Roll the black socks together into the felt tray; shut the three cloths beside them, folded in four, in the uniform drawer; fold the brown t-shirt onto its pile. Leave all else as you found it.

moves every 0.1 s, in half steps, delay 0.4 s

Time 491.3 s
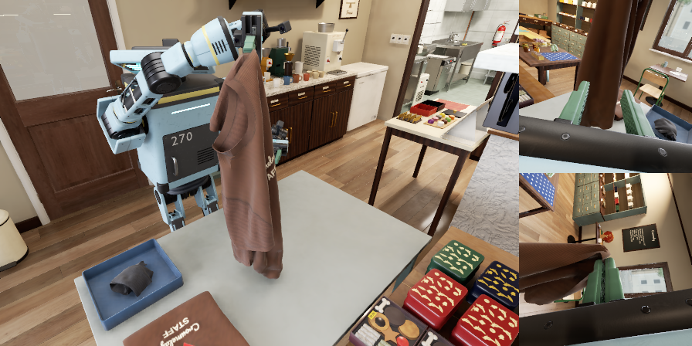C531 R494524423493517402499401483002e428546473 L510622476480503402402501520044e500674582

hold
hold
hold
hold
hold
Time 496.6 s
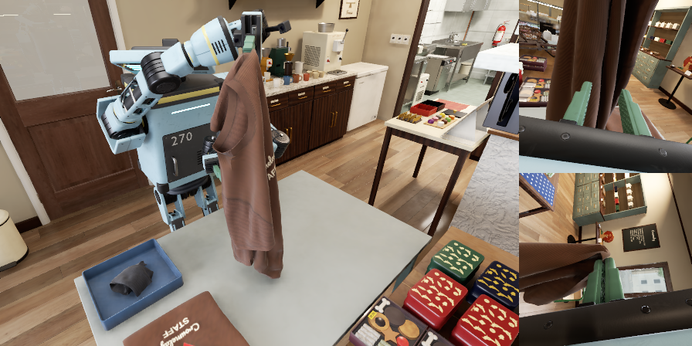C531 R494523423493517402498401483002e428546473 L478617439541502409409500459038e517632532

L474488474500482500500
L480492478500486502500e452476474
L485494487500490500500e471476482
hold
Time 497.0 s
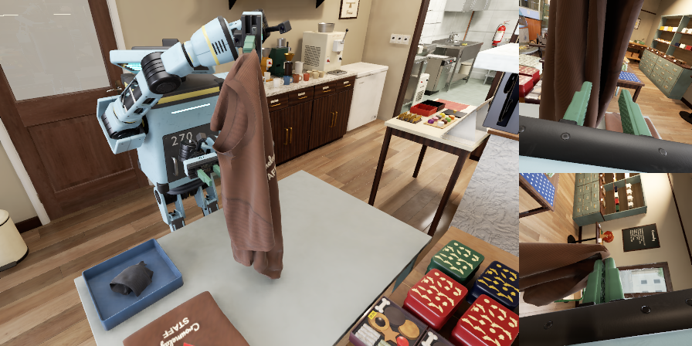C531 R494524423493517402499401483002e428546473 L470614430558502418418500442038e500630518

L500502498
hold
hold
hold
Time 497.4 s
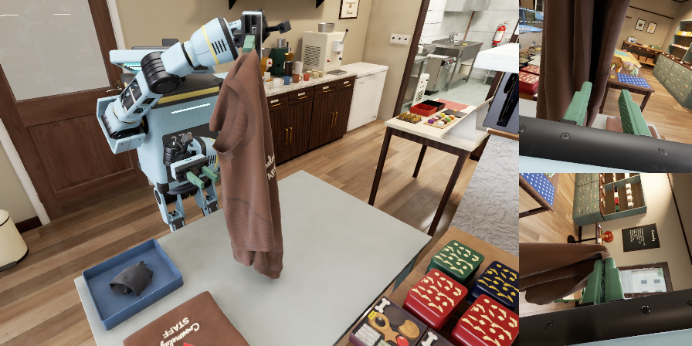C531 R494523423493517402498401483002e428546473 L465612426567502425425500433038e489625512

hold
hold
hold
hold
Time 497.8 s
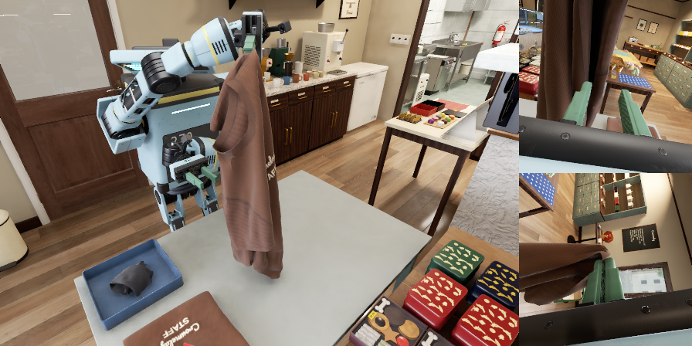C531 R494524423493517402498401483002e428546473 L465612425567502426426500433038e489625512

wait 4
L509498493500500500497
L517496485500500500495
L526494480500498500500
L530494474500498500497
L530496472
L528496474
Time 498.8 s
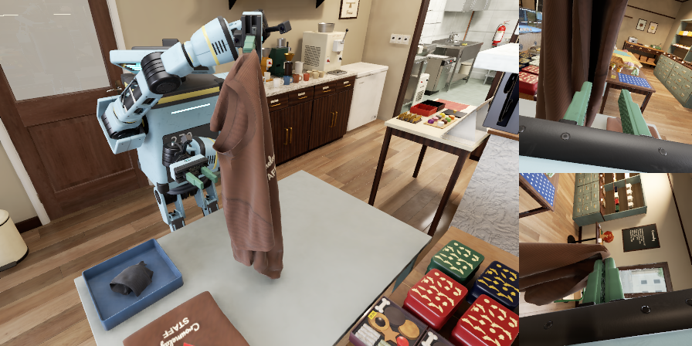C531 R494524423493517402499401483002e428546473 L466612424567502426426500433033e489625512

L526498476
L526500476e504488498
L524500476e502486496
L522500476500500500500
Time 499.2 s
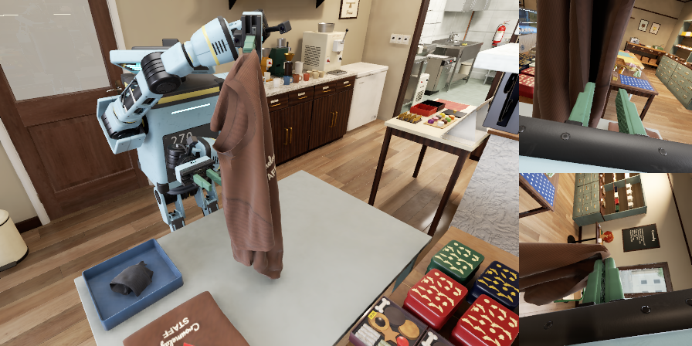C531 R494524423493517402499401483002e428546473 L473611419568502426426500432030e490623512

L518502479
L513498485
L506498494
hold
